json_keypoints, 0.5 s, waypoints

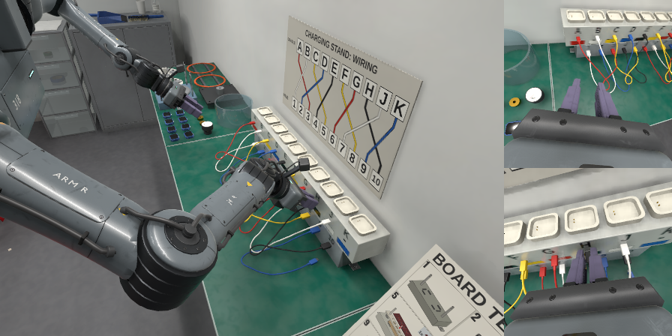R 655 -147 125, 76 1 -65, 1 -100 0, 12. L 462 352 186, 72 -25 -64, -33 -94 0, 30. Base. Camera 295 -663 713, 27 74 -61, 94 -34 1
{"right": {"points": [563.1, -147.8, 202.7, 654.5, -131.0, 125.2, 654.8, -162.6, 125.1]}, "left": {"points": [375.2, 382.3, 263.1, 453.5, 328.3, 185.8, 470.2, 375.5, 185.9]}, "base": [0.0, 0.0, 0.000]}

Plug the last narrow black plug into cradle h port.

{"right": {"points": [572.8, -147.4, 203.7, 665.1, -136.5, 127.2, 665.4, -156.5, 127.2]}, "left": {"points": [377.1, 382.1, 264.0, 455.8, 328.5, 186.8, 472.2, 376.0, 186.9]}, "base": [0.2, 0.0, 0.000]}
